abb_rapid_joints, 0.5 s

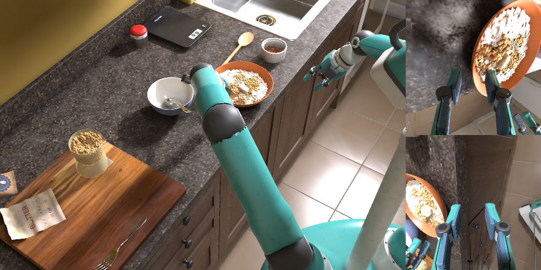R joints -10 41 76 1 43 46, 646 -69 996, 33 39 -86, -55 -66 -51, 34. L joints 6 32 84 8 40 34, 635 224 988, 41 -35 -84, 64 -54 54, 34. Torso joints 523. Camera -437 475 2088, 64 -11 -76, -18 -98 -2
T_ROB_R: MoveAbsJ [-9.8,40.7,76.3,1.2,43.3,45.7], vmax, fine, tool0;
T_ROB_R: g_MoveTo 34.0;
T_ROB_L: MoveAbsJ [6.4,32.3,83.8,7.9,40.1,34.2], vmax, fine, tool0;
T_ROB_L: g_MoveTo 34.3;
Set_torso [522.9];

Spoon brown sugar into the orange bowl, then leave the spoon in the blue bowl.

T_ROB_L: MoveAbsJ [6.3,32.7,83.7,8.0,39.7,34.1], vmax, fine, tool0;
T_ROB_L: g_MoveTo 34.9;
